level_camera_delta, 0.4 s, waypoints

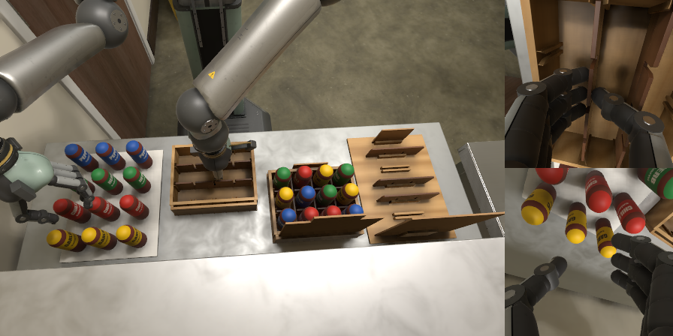R -356 557 154, 19 96 -21, 75 -1 66, 48, tips 0 -33 145, 23 32 146, 0 32 146, -23 32 146. L -80 712 318, -1 99 17, 7 17 -98, 3, tips 0 12 144, 23 -8 147, 0 -8 147, -23 -9 147. Base. Camera 769, 1 92 39, 100 -1 0

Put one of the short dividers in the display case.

R500500500500500500501t500500500i500500501m500500501r500500501 L564433504500500500513t500505500i500493500m500493500r500493500 B500500500
